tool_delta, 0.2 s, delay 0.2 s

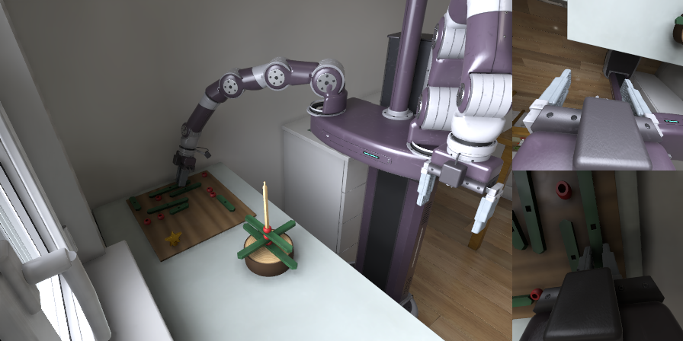R -358 722 1125, -32 92 -21, -56 0 83, 21. L 342 408 486, 0 100 0, -58 0 82, 94. Base. Camera 1529, -3 52 85, 100 6 0

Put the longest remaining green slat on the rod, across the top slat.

R515485452491492501492 L500500500 B500500500
